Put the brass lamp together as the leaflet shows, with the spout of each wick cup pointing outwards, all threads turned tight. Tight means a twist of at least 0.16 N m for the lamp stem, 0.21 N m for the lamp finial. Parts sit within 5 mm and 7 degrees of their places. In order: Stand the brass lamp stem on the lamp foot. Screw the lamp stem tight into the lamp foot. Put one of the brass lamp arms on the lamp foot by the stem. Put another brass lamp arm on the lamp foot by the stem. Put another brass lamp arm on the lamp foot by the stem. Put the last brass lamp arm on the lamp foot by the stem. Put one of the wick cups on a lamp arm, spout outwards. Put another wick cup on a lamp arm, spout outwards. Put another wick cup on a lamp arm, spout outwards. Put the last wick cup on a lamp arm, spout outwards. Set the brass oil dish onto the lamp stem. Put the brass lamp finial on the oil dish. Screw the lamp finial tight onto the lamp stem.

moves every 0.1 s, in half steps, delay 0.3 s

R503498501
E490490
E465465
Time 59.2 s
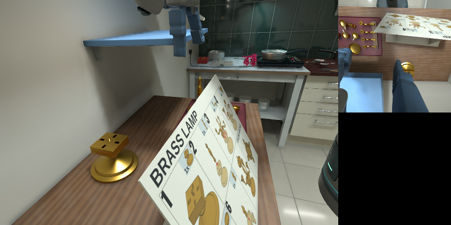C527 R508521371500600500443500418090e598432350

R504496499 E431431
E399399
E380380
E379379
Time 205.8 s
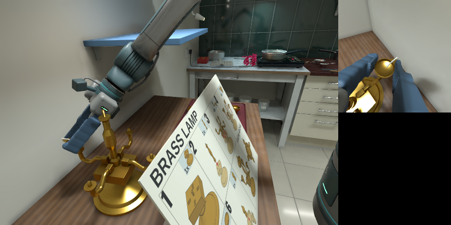C527 R434566344433567469463505593041e550463344

R504498499500500500515
hold
hold
hold
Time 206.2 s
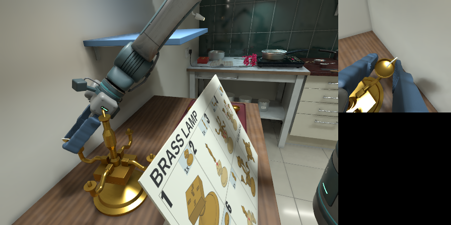C527 R434566344433567470463505593041e550463344

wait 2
R501496503
R502494505
R503486510
R507474511
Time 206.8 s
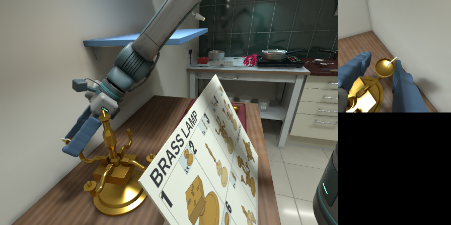C527 R434566344433567470463505593056e550463344

R514452509
R524434504503498499500
R530414498506494500500
R539404493511492500500
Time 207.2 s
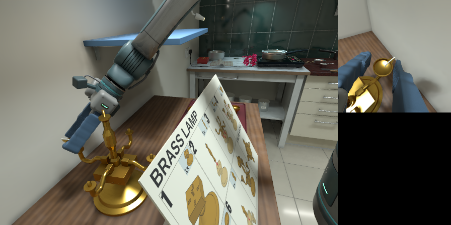C527 R435563346433567470463505593056e552461344

R551402490515486500500
R565406491522482501500
R580420500526476502500
R594434510529470501500
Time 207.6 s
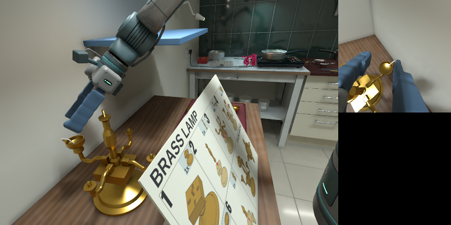C527 R441546346434569471459500591056e563448341

R605450519530466500500
R609460525531464498500
R612470529531464498500
R614476533530464497500
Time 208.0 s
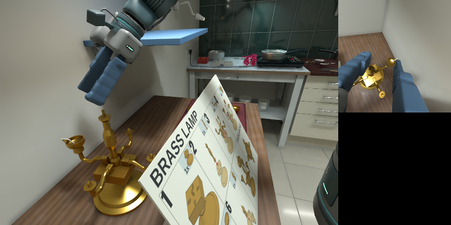C527 R457531346438573472444482581056e579435338

R615480538528464496500
R614484539527464495500
R614488544526464495500
R613492546526464495500
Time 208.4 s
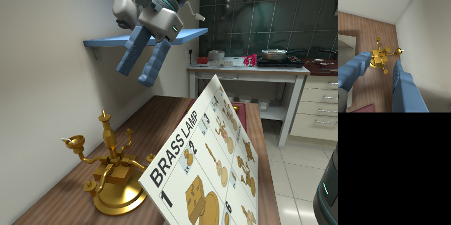C527 R480525352445579474426468559056e594426336

R611498551525464493500
R606504554525462492500
R602512559525462492500
R600518563523462492500
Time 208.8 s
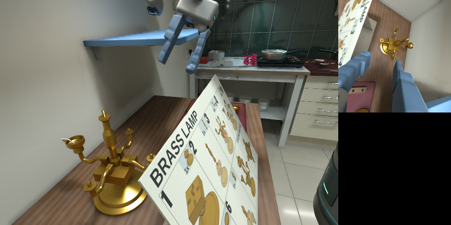C527 R502522361453585476414461532056e607422335

R596526568522462492500
R591534572520460491500
R585546573521460490500
R579554573522460490500
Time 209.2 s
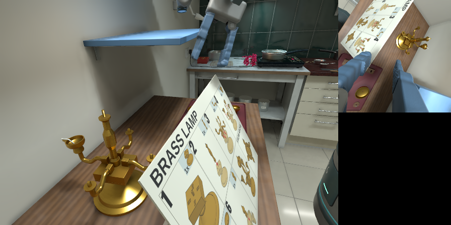C527 R523525373462590480408462501056e613421335

R571564571521462489500
R565570571518464489500
R559576573517464490500
R556578573518462491500
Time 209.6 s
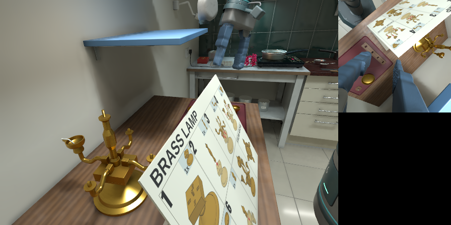C527 R539535388472595484410469470056e611422342

R552580572517462489500
R550582570516464489500
R548582570514464488500
R548582570512462489500
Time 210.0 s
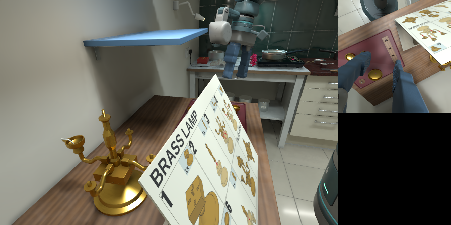C527 R552552405483598489421480442056e606427354

R548584571513460490500
R547584568512460489500
R542576564511462491500
R537568555509466492500
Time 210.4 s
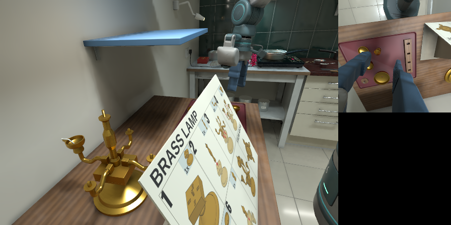C527 R561567418491599493436489424056e601435368

R529554543508474493500
R521540530506482495500
R514522516505488496500
R507510506
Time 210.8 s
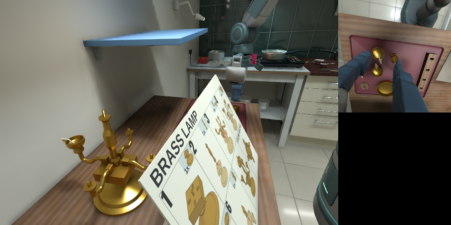C527 R569582430498600498457497410056e599444380

R503502501
hold
hold
hold
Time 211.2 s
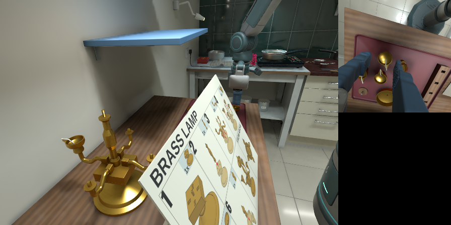C527 R571587434501600500464500407056e598447382

hold
hold
R498498494
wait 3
R500504500500498500500
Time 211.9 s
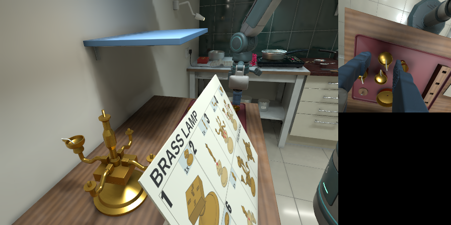C527 R571587433501600500464500407056e598447382

R500514500501496502500
R499528503501494502500
R499536503
R501538502500498500500
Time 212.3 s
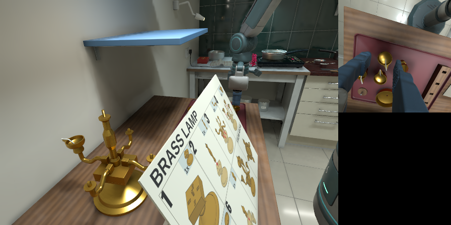C527 R570588434500600500465500406056e597448383

R502534499
R502526499
R502518499
R501508502
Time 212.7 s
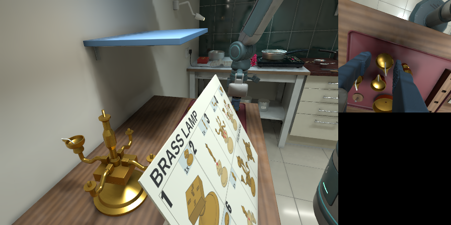C527 R570596435500600500467500406056e596453388

R502502499
hold
R501498497
hold
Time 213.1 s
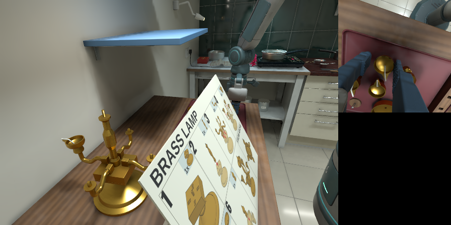C527 R571599435500600500467500406056e595455389

hold
R501496497500500500460
R501496497500500500460
R501496497500500500460
R499498498500500500490
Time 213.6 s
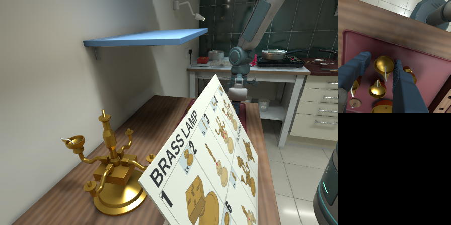C527 R571599435500600500467500406055e595455389

R499498498500500500490
R499498498500500500490
hold
hold
R501498497
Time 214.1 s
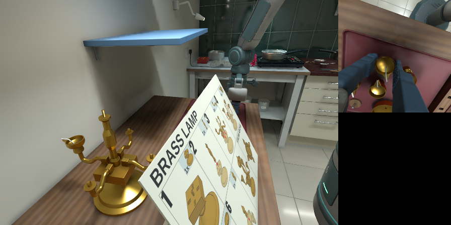C527 R571599435500600500467500406042e595455389

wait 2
R501490497
R501478497500498500500
R497456497503492501500
R492434494503482501500
R482412489504468499500
R473402478504456499500
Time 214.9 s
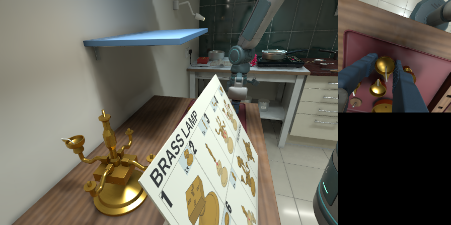C527 R571597435500600500468500405042e596452387

R464402463502448500500
R459406449502444500500
R457412439502442498500
R457416434502442498500
